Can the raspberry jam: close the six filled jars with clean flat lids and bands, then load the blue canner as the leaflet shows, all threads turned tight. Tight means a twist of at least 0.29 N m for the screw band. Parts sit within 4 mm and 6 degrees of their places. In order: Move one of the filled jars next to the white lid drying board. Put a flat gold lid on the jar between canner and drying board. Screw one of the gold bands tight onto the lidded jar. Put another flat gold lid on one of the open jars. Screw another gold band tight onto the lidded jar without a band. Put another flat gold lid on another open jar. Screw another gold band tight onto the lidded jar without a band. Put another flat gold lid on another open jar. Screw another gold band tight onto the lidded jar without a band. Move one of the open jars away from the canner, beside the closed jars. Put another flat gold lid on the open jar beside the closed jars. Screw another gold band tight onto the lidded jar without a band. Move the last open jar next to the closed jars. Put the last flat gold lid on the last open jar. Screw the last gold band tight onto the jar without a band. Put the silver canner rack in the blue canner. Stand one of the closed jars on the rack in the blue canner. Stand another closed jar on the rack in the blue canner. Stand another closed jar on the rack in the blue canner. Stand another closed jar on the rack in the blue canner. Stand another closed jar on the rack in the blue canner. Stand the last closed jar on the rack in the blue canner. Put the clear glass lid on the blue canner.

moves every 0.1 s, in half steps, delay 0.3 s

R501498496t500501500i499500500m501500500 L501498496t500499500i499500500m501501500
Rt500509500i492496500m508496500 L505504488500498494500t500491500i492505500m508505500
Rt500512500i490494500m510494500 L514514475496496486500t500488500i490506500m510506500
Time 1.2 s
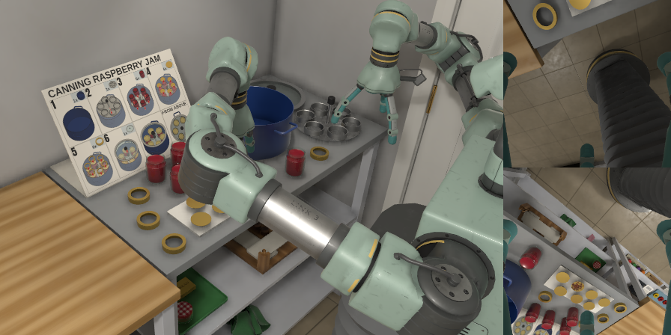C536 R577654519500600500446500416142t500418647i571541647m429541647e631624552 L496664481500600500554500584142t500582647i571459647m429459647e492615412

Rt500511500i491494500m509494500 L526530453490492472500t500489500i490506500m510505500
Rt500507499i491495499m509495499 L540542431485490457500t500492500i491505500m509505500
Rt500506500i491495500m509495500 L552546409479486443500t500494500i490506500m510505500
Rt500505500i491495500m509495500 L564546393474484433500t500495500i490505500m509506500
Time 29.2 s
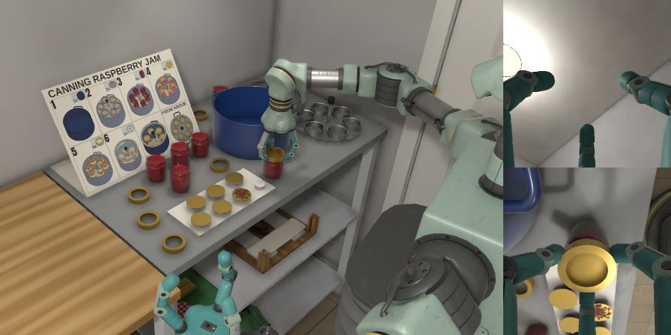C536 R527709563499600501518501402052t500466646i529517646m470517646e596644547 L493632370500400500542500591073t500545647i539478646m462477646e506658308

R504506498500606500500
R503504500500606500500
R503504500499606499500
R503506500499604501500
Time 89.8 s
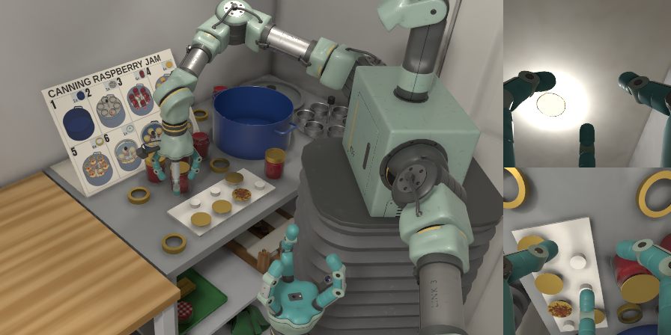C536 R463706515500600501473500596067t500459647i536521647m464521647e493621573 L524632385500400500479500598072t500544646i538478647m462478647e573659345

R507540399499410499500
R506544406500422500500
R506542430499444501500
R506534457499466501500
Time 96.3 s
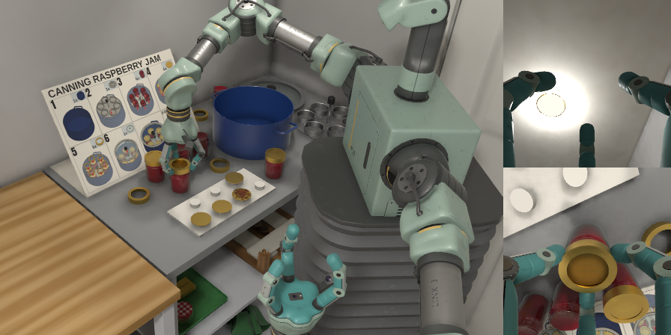C536 R462709542500600500401500517052t500467646i530517646m470517646e503620592 L524632385500400500479500598072t500544646i538478647m462478647e573659345

R503504503500606500500
R503504503500608500500
R503504503500608500500
R503504503500606500500
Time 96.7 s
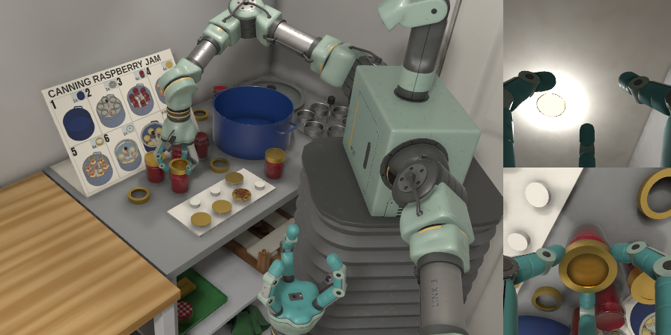C536 R462709542500600500436500576052t500467646i530517646m471517646e503623593 L524632385500400500479500598072t500544646i538478647m462478647e573659345

R503504503500606500500
R503504503500606500500
R504504504499606499500
R504504504499606499500
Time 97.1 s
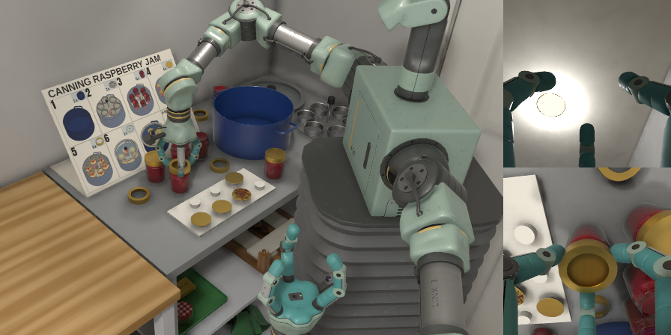C536 R461709542499600500496500600052t500467646i530517646m471517646e503625594 L524632385500400500479500598072t500544646i538478647m462478647e573659345

R504504504500608500500
R504504501500608500500
R504504501500606500500
R504504501500606500500i477490492m522488492
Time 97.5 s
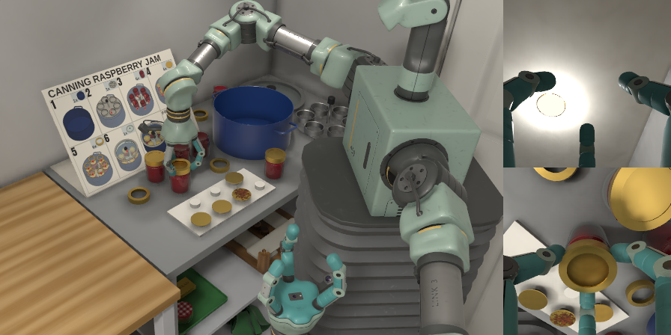C536 R461709542500600500551501586052t500467646i530517646m471517646e503627595 L524632385500400500479500598072t500544646i538478647m462478647e573659345

R503504503500606500500
R504504501499606499500
R504504501499606499500
R504504501500608500500
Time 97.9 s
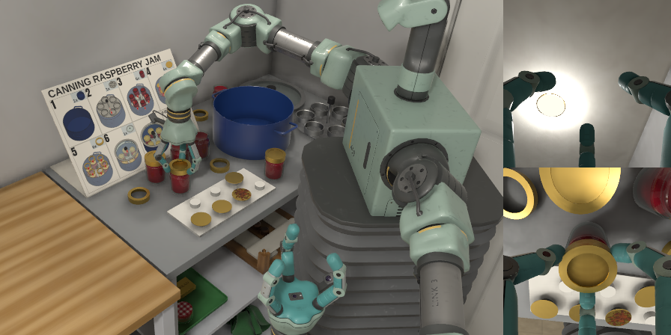C536 R461710542499600500596501529052t500467646i530517646m471517646e503630596 L524632385500400500479500598072t500544646i538478647m462478647e573659345

R504504501500608500500
R503504503500606500500
R503504503499606499500
R501504501500606500500
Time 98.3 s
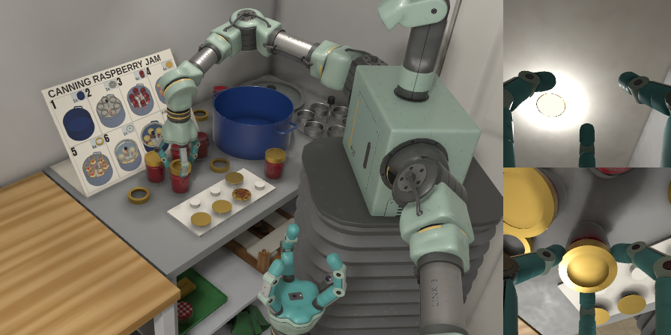C536 R462710542500600500596500473052t500467646i530517646m471517646e504633596 L524632385500400500479500598072t500544646i538478647m462478647e573659345

R501504501500606500500
R501504501500606500500
R501504501500606500500
R501504501500596500500
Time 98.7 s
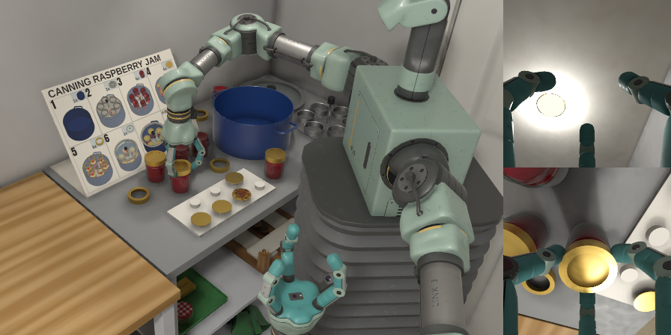C536 R462710542500600500559500420052t500467646i530518646m471517646e504636597 L524632385500400500479500598072t500544646i538478647m462478647e573659345

R503504503500580500500
R503504503500550500500
R501504501500524500500
R501504501500508500500
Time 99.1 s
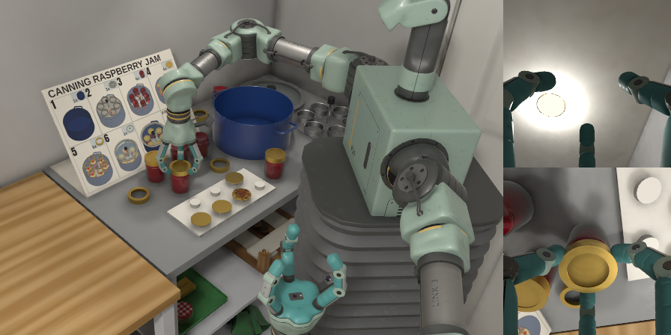C536 R462710542500600500500500400052t500467646i530518646m471517646e504640597 L524632385500400500479500598072t500544646i538478647m462478647e573659345

hold
hold
R501486501
R503464500500496500500m521488492
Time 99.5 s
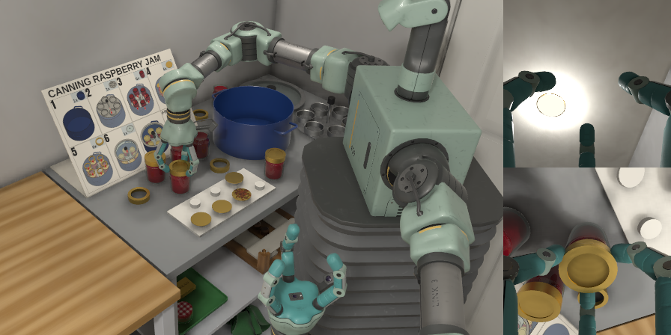C536 R462710542500600500478500403052t500467646i530518646m471517646e504641597 L524632385500400500479500598072t500544646i538478647m462478647e573659345

R508432485500476500500t500515495i478490492m521489492
R518406468500452500500
R528388448500426500500
R533384436500408500500t500514496i480489493m521490493
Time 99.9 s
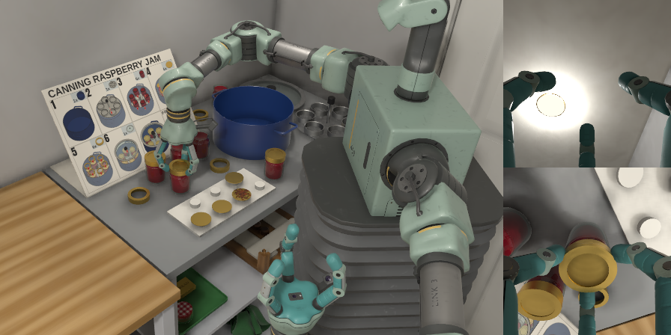C536 R462707542500600500479500402052t500467646i529518646m470517646e504638597 L524632385500400500479500598072t500544646i538478647m462478647e573659345

R533388433500396500500
R531398436500392500500
R529408440500390500500i480489492
R530414443500392500500
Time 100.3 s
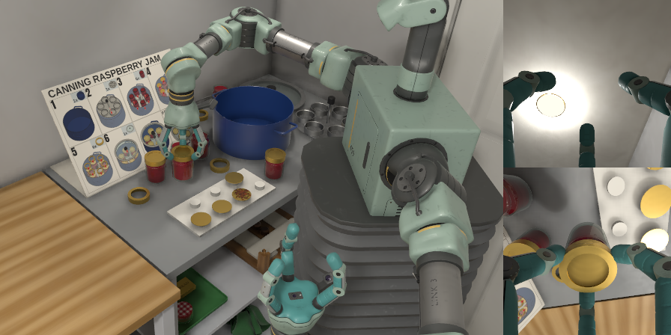C536 R466688532500600500526500403052t500467646i529518646m470517646e502625592 L524632385500400500479500598072t500544646i538478647m462478647e573659345

R528418445500392500500
R527420446500392500500
R528422448500390500500
R527424449500390500500 L503498503
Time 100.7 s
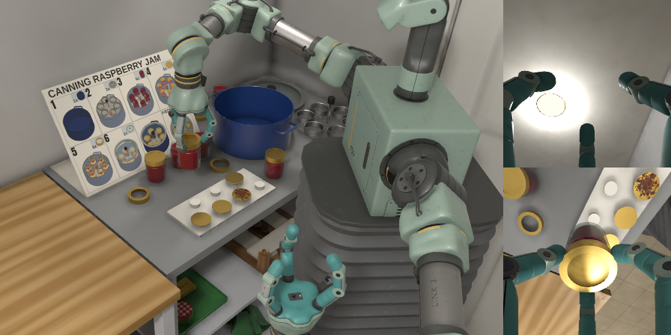C536 R470674522500600500576500435052t500467646i530518646m470518646e500616586 L524632385500400500479500598072t500544646i538478647m462478647e573659345

R527424449500392500500 L498508514500504500500
R527424449500392500500 L492518530500508500500
R527426449499392499500 L481522561500514500500e444536520
R526426448499390499500 L471518589500520500500e419542530
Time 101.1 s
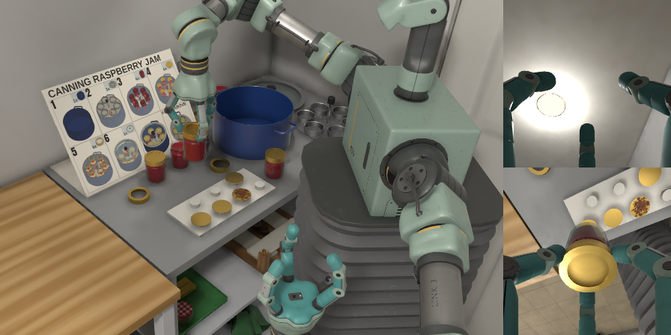C536 R475660512499600500600501498052t500467646i530518646m470518646e500604578 L524632385500400500479500598072t500544646i538478647m462478647e573659345

R526426448500390500500 L461510618499524501500e395546542
R527424446500390500500 L456504635499526501500e383550556
R530422446500392500500 L454500644497528500500e373544569
R531420442500392500500 L452498646499530499500e371536580
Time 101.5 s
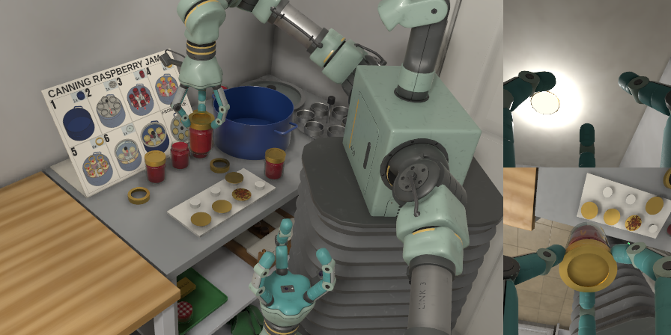C536 R479647502500600500579500561052t500467646i530518646m470518646e502595569 L521636394500400500487500599072t500544646i538478647m462478647e565665348

R532418440500392500500 L452496646499530499500e372528592
R533414436500390500500 L452496646499530499500
R536410430500390500500 L451496647497530500500
R538406424500394500500 L450496646497530500500
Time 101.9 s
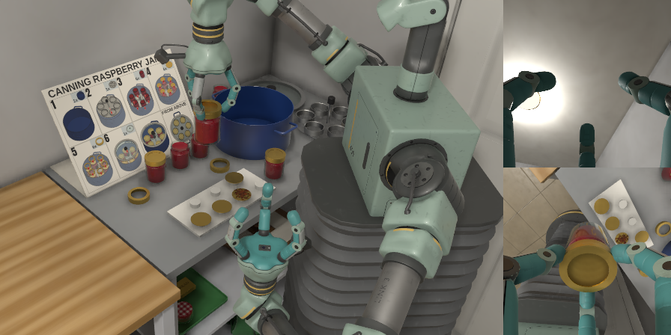C536 R484634492500600500523500597052t500467646i530518646m470518646e505585559 L512637418501400500504500600072t500544646i538478647m462478647e543673360

R537412426499408499500 L451492644499530499500e400502626
R536424433497424500500 L453486638499528499500e409488625
R529448450499448501500 L462464614499524499500
R521470468499468501500 L473442584499518499500
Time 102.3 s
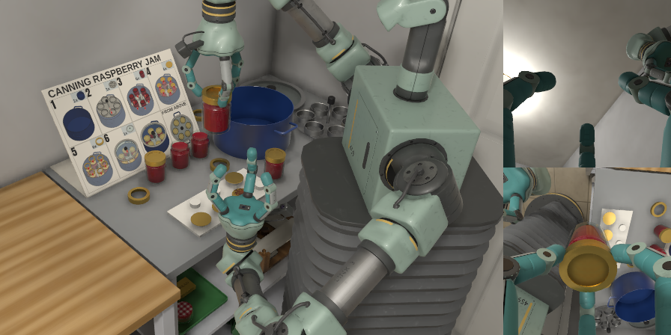C536 R490618479500600500457500590052t500467646i530518646m470518646e511575544 L503637444501400500523500597072t500544646i538478647m462478647e522678380

R511486485500486500500 L485434546499510499500
R505494494 L495444520i499500500
L500464506t500496500i495503499m505503499
L503482500t500497500i497502500m503502500
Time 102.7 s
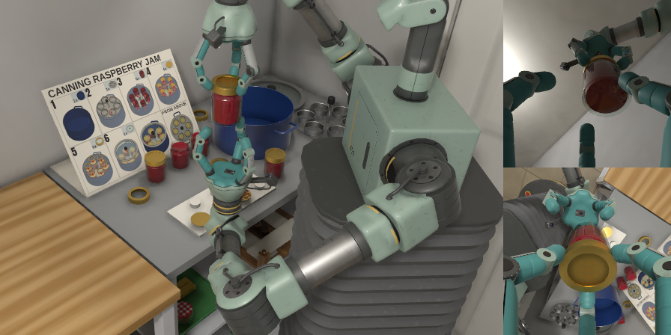C536 R495608468500600500426500567052t500467646i530518646m470518646e518570531 L496630466501400500538500592072t500544646i538478647m462478647e507671400

Lt500495500i496503500m504502500
Lt500495500i496502500m504502500
Rm521491492 Lt500495500i496502500m504502500
Lt500495500i496502500m504502500
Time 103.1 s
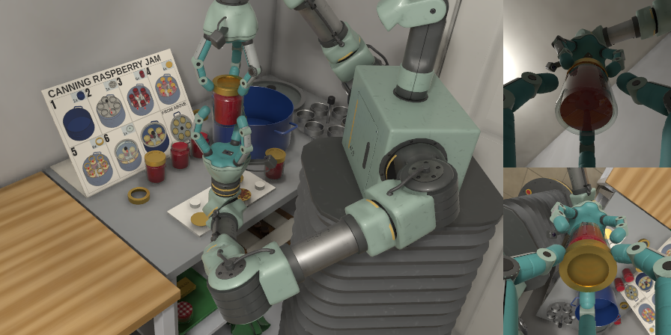C536 R495608467500600500425500566052t500467646i530518646m470518646e518570531 L495624468500400500539500592066t500541646i535480646m465480646e505668400

Lt500495500i496502500m504502500
Lt500498500i496502500m499500500
Lt500499500i500501500m501501500
Lt500494498i493505498m509506498
